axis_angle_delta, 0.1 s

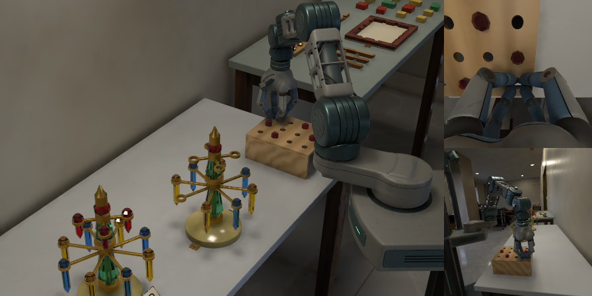R 303 -511 103, 0 -1 -100, 16 -99 1, 18, tips 0 -19 157, 19 0 157, 0 18 157, -18 0 157. Base. Camera 561 1347 1142, -4 -85 -53, -100 4 2

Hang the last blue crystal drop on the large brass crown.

position: 0.0 0.1 1.0; rotation: 0.99 0.09 0.05 0.3; gripper: 0.3; thumb: 0.0 0.4 -0.2; index: -0.8 0.0 -0.4; middle: 0.0 -0.8 -0.4; ring: 0.8 0.0 -0.4
base: 0.0 0.0 0.0
